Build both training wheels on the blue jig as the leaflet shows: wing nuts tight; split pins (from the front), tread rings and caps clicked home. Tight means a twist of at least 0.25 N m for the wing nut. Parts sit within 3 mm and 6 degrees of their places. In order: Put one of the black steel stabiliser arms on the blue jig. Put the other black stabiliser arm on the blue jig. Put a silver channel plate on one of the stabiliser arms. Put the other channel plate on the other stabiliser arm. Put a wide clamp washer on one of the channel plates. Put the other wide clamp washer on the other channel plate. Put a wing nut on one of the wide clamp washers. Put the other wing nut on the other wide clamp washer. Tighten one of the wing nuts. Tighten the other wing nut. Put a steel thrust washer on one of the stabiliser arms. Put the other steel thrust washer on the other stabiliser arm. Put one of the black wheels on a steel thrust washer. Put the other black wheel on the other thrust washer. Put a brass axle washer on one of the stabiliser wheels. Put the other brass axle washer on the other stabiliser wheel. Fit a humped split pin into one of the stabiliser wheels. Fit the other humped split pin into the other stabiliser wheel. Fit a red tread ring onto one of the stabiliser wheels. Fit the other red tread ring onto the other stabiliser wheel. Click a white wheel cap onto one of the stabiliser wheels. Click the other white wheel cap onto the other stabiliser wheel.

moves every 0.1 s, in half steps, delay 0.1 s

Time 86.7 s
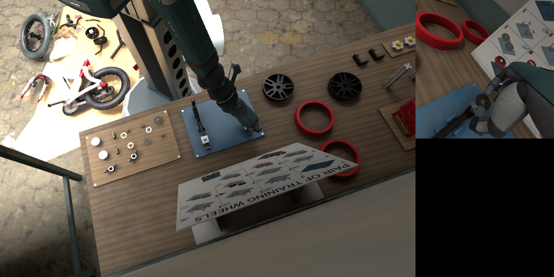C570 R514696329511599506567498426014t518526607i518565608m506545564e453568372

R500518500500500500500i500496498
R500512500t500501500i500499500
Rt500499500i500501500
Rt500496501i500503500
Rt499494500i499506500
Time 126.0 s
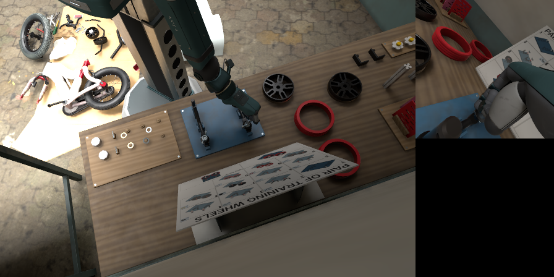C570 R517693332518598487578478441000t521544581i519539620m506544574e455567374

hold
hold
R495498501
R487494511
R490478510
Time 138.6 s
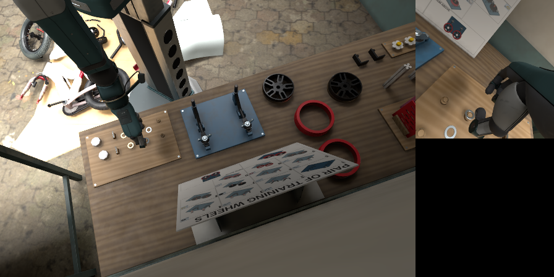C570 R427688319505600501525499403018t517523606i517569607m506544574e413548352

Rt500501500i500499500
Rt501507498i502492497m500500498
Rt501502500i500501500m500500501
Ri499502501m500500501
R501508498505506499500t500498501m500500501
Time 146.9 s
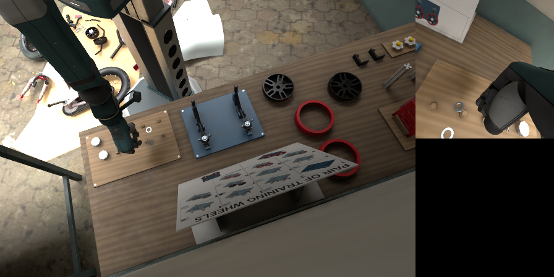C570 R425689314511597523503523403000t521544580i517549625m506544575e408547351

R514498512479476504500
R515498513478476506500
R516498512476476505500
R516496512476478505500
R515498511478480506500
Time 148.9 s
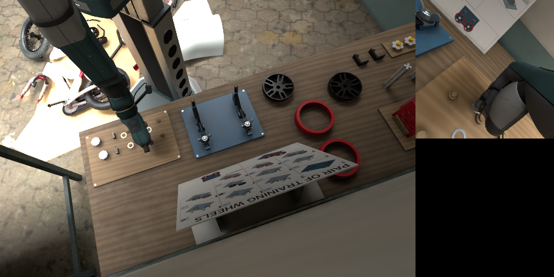C570 R431700316502600495534495406000t521544580i518545624m506543574e416561347

R502478497
R497466501503506495500
R495462501507514492500i500499500
R493462500510520490500i500497499
R491464499510518490500i500499500
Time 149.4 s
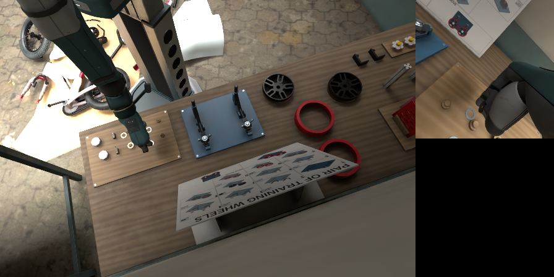C570 R431695315505600497529496404000t521544580i517549625m506543574e415556349

R493476500507512495500
hold
hold
hold
Rt500501502i499503501
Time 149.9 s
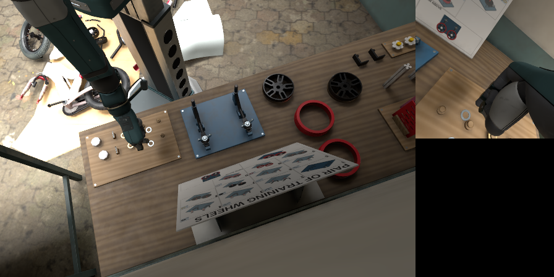C570 R431690315509600502520500402000t521544580i517548625m506543574e413550351

Rt499498518i498517504
Rt497481538i497537503
Rt496458540i499547500
Rt496449523i500541496
hold
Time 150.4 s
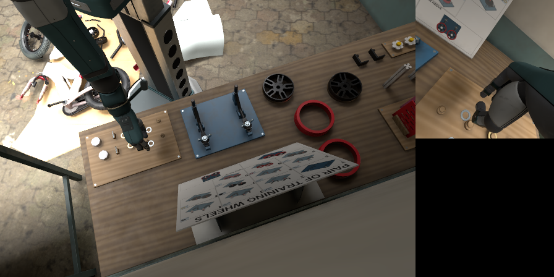C570 R430690315509600502520500402021t518526618i515581629m506543574e413550351

Rt499482498
Rt499493498
Rt500497499i500501500
hold
hold
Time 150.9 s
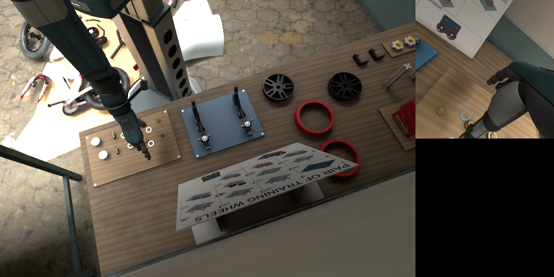C570 R430690315509600502520500402072t515488623i515606623m506543574e413550351

R501508503t500512501i500488502
R501516503t500516500
R501520503t500514497i500488500
R500520504t500511492i500489491
R499518506t500512484i500488486
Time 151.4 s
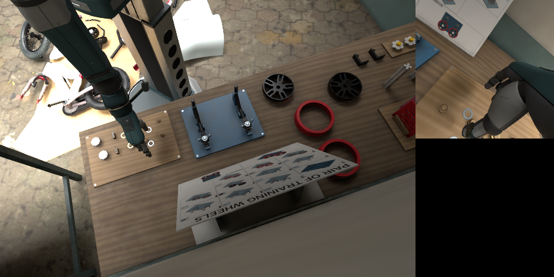C570 R431692315509600502521500402050t515503623i515593625m506543574e413553350

R500518504t501511486i501489484
R500520504t500511491i501490491
R500522504t501510497i502490496
R498526503t500502499i500498499
R499530502t500503498i500497498m500500497
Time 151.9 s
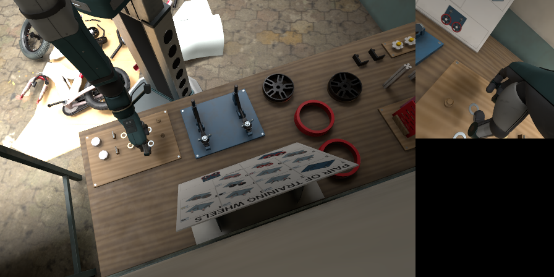C570 R431698316509600502521500402023t516521607i517573608m506543574e414558348

R499534502500500500500t500501500i500497500m501500500
R502532501m500500501
R499520502t500499500i500500501
Rt500502499i500498499m500500499
Rt501505499i501496499m500500497
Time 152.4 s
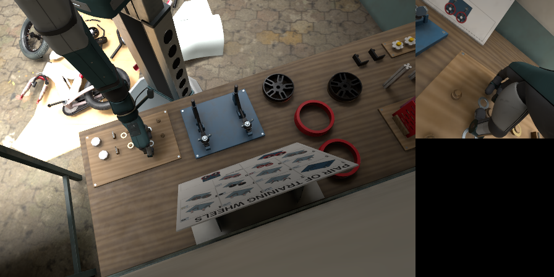C570 R431705317509600502521500402019t517523606i517569607m506543574e415565346

Rt501506499i501495498m500500497
R500500500t501505499i501495499m500500497
Rt500504499m500500497
Ri500497500m500500497
Rt500503500i500497500m500500497
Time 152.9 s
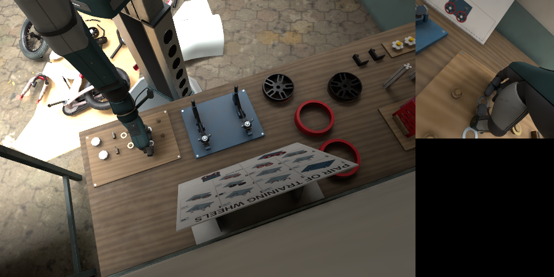C570 R430705317509600502521500402009t518530605i518563606m506544570e415565346

Rt500503500i500497500m500500497
Rt500502500m500500497
R500496500i500500501
R500480500t500501500i500500501m500501499
R502456501i500499501m500501501
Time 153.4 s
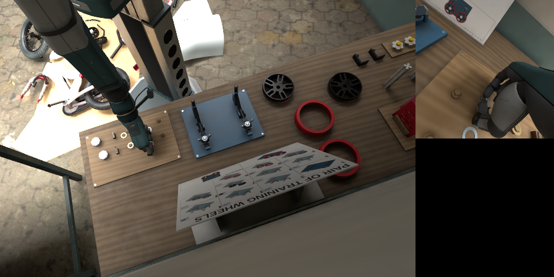C570 R430705317509600502521500402004t518533605i518560606m506544565e415565346

R505428503500498500500t500501500i500498500
R514408508500496500500t500502500i500497500m500500501
R530404515500492500500t500504501i500496501m500499508
R548414525500486500500m500499508
R550444526500486500500i500496501
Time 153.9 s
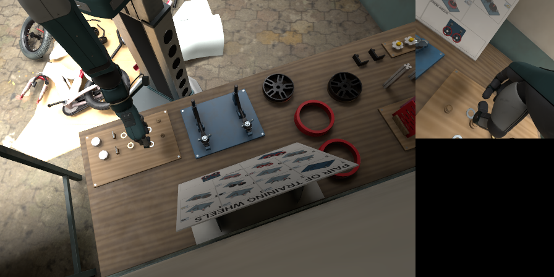C570 R433686318509600502524500403000t518536605i518557607m506544568e415547353

R529478517t500502501i501495500
Rt500502500
Rt500503500
R500500500t500498500i499505500
Rt499486501i497517500
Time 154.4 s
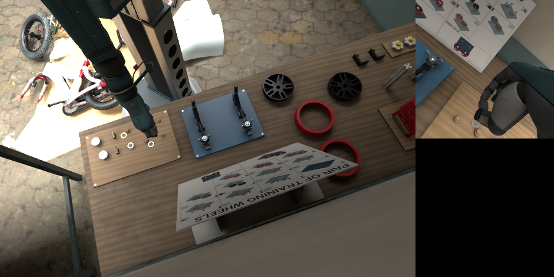C570 R440679321509600503529500404000t518539607i519552608m506543574e418540358

hold
hold
Rt500496499i500503499
hold
hold
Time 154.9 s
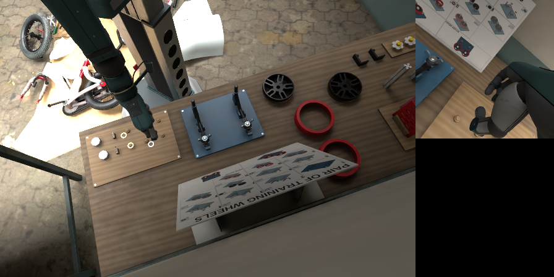C570 R440679322509600503529500404016t517525607i517569608m506543574e418540358

hold
R478520490500506500500
R458540481500512500500
R448552475500514500500
R451548477500512500500
R467530486500508500500
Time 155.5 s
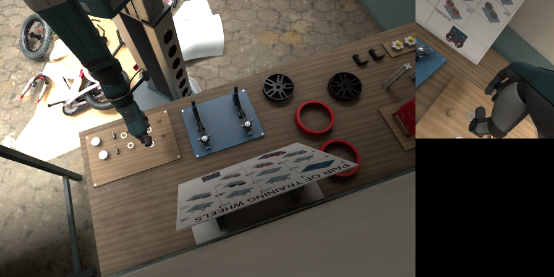C570 R433686318509600502523500403017t517525606i517569607m506543574e415546353

hold
hold
hold
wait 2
R498498499
hold
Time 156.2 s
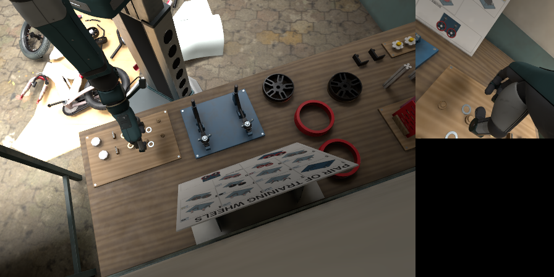C570 R429690317509600502519500402017t517525606i517569607m506543574e412550351

R498500499500500500500
hold
R500500500
R502504501
R504530500500504496500
R508556498501506494500
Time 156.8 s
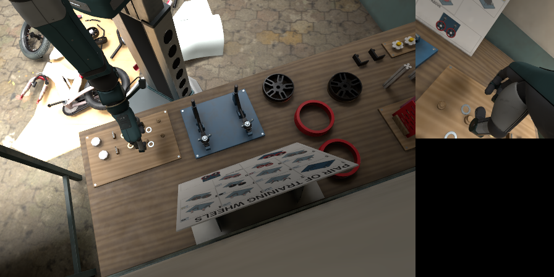C570 R429690316509600502519500402017t517525606i517569607m506543574e412550351

R507562500501506494500
R505552499
R502538501
R500528500
R500516500
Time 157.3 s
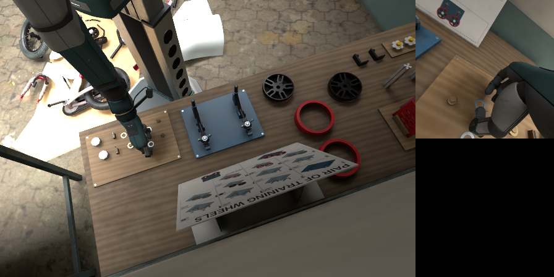C570 R431703316513599502516500401017t517525606i517569607m506543574e415563346

hold
Rt500505500i500496500
hold
Ri501496500
Ri501496501
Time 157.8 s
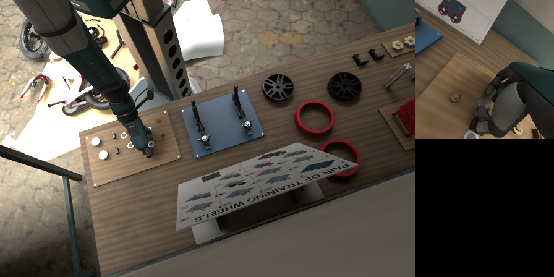C570 R431705316513599502516500401012t517528606i517566607m506543574e415565346

Ri500496501
Rt500502500i500495500
Rt500503500i500495500
Rt500499500i500499500
Rt501502499i501498499m500500499
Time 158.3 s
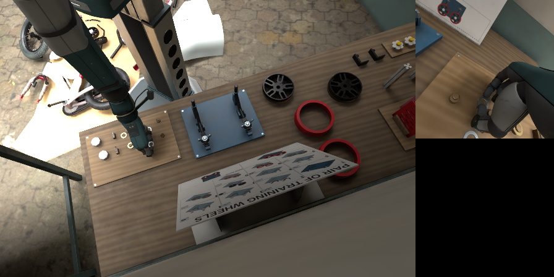C570 R431705316513599502516500401008t517530607i518561608m506543574e415565346

Rt501504498i501496497m500500497
Rt501505498i501495497
Rm500500497
Rt500504498m500500497
Rm500500497
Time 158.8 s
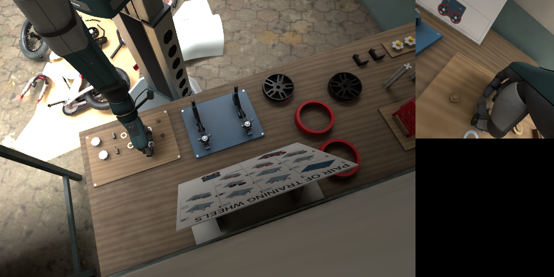C570 R431705316513599502516500401007t518531606i518562608m506544570e415565346

hold
R498498499m500500497
R498480499
R500456500m500500497
R504426505
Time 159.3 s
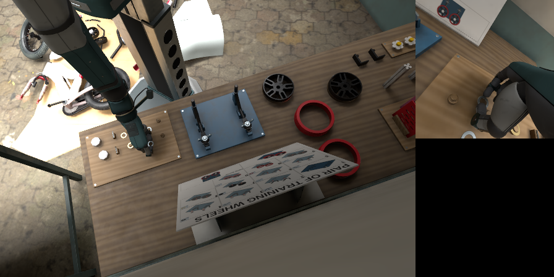C570 R431703316513599502516500401007t518531607i518562608m507544566e414564346

R514408508500496500500t499502498i500496498m500501498
R529406517500492500500i500496499
R548414525502486501500
R569434537502480501500t499503498i501495498
R583454543500478500500i501494497
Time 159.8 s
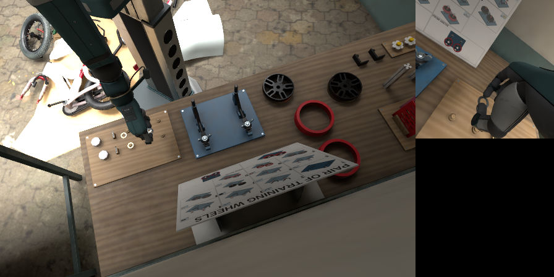C570 R438680320512599503523500403008t518531606i518562608m507545564e416543356

R592476548500476500500t500503498m500500499
R597490551500474500500i501493497
R599498552500474500500
R599500552501474498500
R598500554501476498500
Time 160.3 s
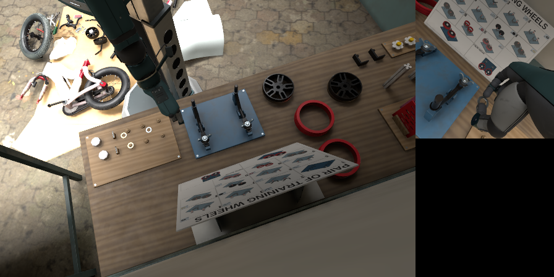C570 R461676332511599506544500410008t518531606i518562608m507545563e428537366

R598500554501476498500
R598500554500476500500
R598500554500476500500
R598498554500478500500
R596500553501478498500
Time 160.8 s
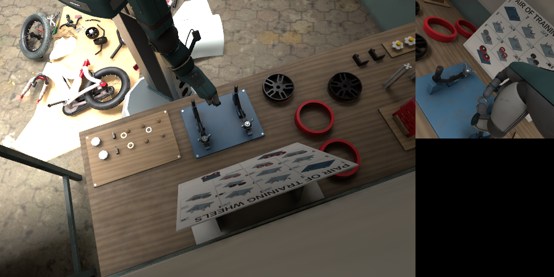C570 R486676345510599508563500422008t518531606i518562608m507545563e441539376

R593506551500480500500
R583510548500482500500
R554506531
R520502514501496498500
Rt499503498i501494497
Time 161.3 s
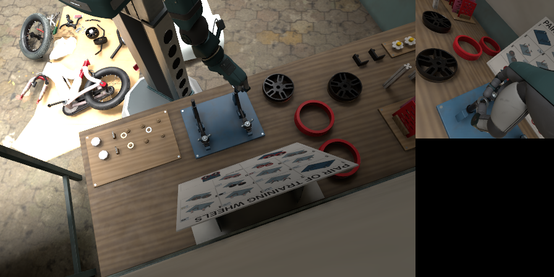C570 R505677355508599510573501432008t518531606i518562608m507545563e450543384

Rt499501499i501496498
Rt499500499m500500502
Rt499500499m500500503
R500502500498496499500
R503504502493490500500i500497498m500500502
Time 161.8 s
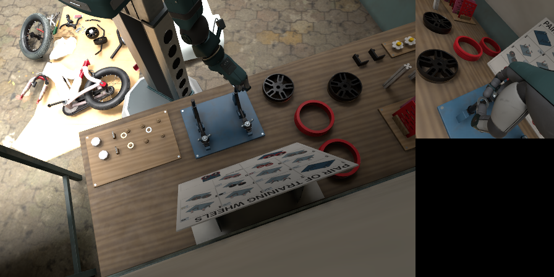C570 R505677355509599510574500432008t517530606i518561608m507545565e450543384

R503508502493490500500
R502508501
R499510502499498502500
R499510502
R500514500500500500500
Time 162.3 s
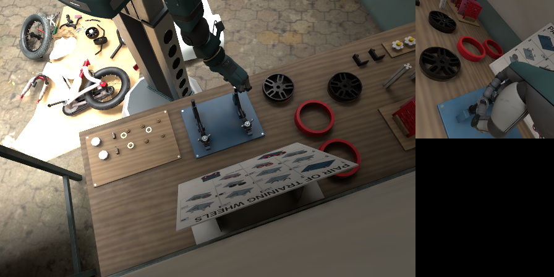C570 R506680355507600506577499436008t517530606i518561608m507544566e451545384

R500520500
R500528500
R500534500
R500528500i500499500
R499516502t501500500i500499500
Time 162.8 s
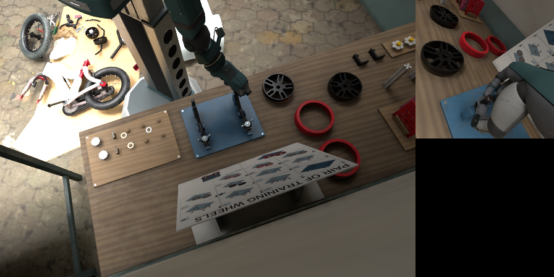C570 R506686355507600506577499436008t517530606i518561608m507545566e453550383

Rt500498500i500502500
Rt499495501i499504500
Rt499494500i499508500m500500502
Rt499497500m500501504
Rt500499500m500499508
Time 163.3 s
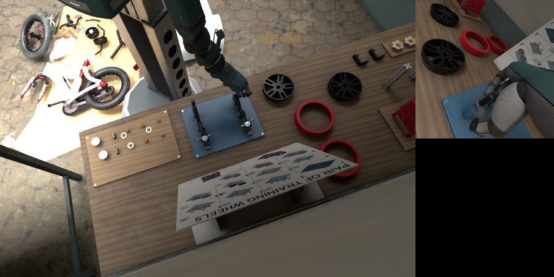C570 R506687355507599507577498436017t517525607i517567608m506545566e454552382

Rm500499508
Rm500499507
Rm500500505
hold
hold
R499466497m499500501
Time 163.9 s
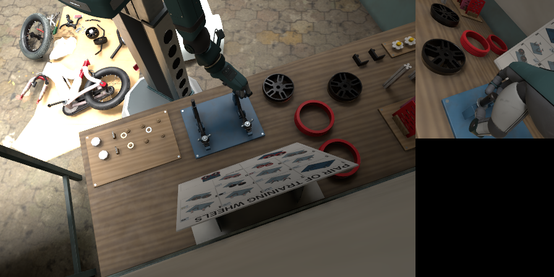C570 R506687356507600507577498436017t517524607i517569608m506544577e454552382

R493436496
R460444486499506502500m500499500
R421474473499512502500m500499498
R400494465499516502500
R396498463499518502500m500500498
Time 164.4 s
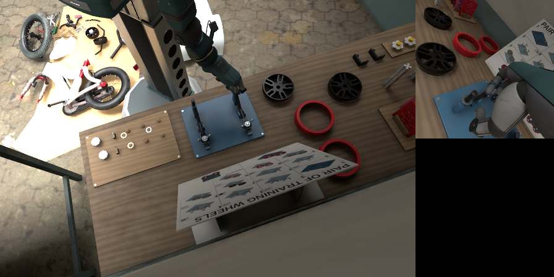C570 R498678353507600506574498433017t517524607i517570608m506543577e448542382

R395500465499520502500
R394500464501520503500m500501499
R395502462501522503500m500501499
R395500462499522502500
R393500461498522503500
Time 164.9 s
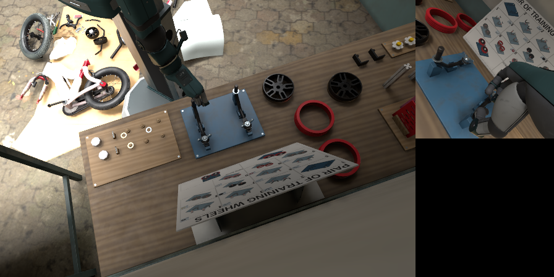C570 R471678344507600504561499421017t517524607i517570608m506543575e437539373

R393500461500524504500
R393500461501526503500
R393502461499526502500
R394508464498526503500
R400520465500524504500
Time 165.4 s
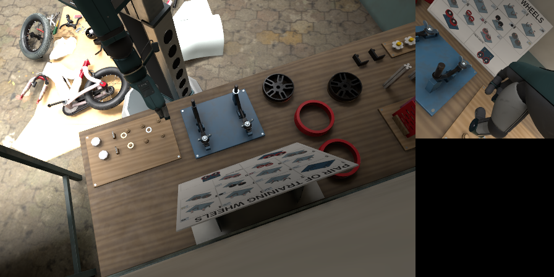C570 R444678335506600502542500409017t517524607i517570608m506544574e423537363

R421550473501520503500
R446572481499514502500
R471556490
R486522496
hold
